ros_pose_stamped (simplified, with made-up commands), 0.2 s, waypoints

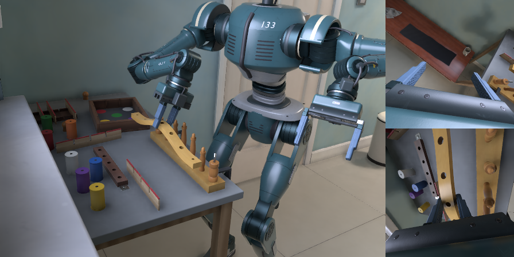R 465 -74 137, 39 -13 -91, -87 29 -41, 31. L 404 391 205, 63 6 -78, 9 -100 -1, 110. Base. Camera 1214 629 586, -72 -56 -41, -63 77 5
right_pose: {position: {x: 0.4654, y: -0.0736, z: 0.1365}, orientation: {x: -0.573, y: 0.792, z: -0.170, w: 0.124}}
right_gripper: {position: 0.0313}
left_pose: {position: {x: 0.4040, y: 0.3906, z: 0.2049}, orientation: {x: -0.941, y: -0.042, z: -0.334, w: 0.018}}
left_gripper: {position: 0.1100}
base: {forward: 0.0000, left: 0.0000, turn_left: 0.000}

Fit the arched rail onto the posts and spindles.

right_pose: {position: {x: 0.4348, y: -0.0598, z: 0.1665}, orientation: {x: -0.559, y: 0.803, z: -0.168, w: 0.120}}
right_gripper: {position: 0.0007}
left_pose: {position: {x: 0.4044, y: 0.3911, z: 0.2053}, orientation: {x: -0.942, y: -0.039, z: -0.333, w: 0.018}}
base: {forward: 0.0007, left: -0.0001, turn_left: 0.000}
